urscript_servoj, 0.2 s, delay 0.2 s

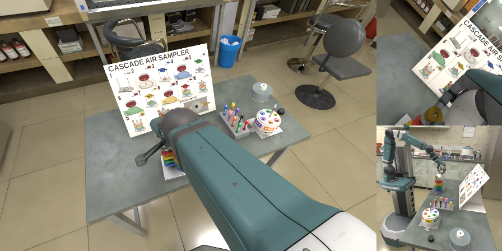R joints -96 8 106 29 0, -10 531 972, 0 0 -100, -10 99 0, 10, tips 15 30 124, 15 66 125, 7 44 63. Torso joints 477. Base. Head 70 52. Camera -34 244 1422, 21 58 -79, 94 -34 0
servoj([-1.6742, 0.1357, 1.8574, 0.5028, -0.0003])
rq_move(228)
set_thumb([0.015, 0.030, 0.124])
set_index([0.015, 0.066, 0.125])
set_middle([0.007, 0.044, 0.063])
set_torso([0.477])
set_base([0.000, 0.000, 0.0000])
set_head([1.2209, 0.9075])

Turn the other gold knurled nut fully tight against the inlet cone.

servoj([-1.6739, 0.1347, 1.8579, 0.5039, 0.0003])
rq_move(215)
set_thumb([0.005, 0.028, 0.124])
set_index([0.024, 0.068, 0.125])
set_middle([0.007, 0.044, 0.067])
set_base([0.000, 0.000, 0.0001])
